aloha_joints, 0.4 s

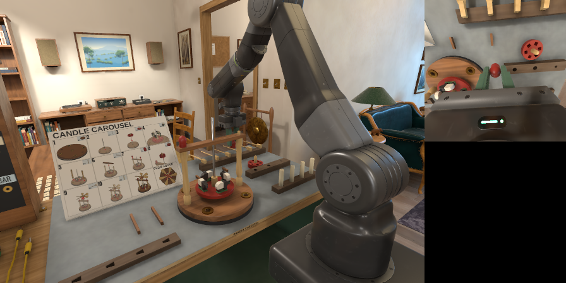R joints 3 42 76 0 61 -4, 603 -97 1022, 0 0 -100, 1 -100 0, 24. Torso joints 531. Base. Camera -129 443 1319, 82 -49 -31, -53 -85 -4
[0.058, 0.741, 1.329, -0.002, 1.068, -0.070, 0.22, 0.531, 0.000, 0.000, 0.000]

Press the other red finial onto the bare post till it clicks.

[-0.001, 0.535, 1.447, 0.000, 1.162, -0.012, 0.00, 0.531, 0.000, 0.000, 0.000]
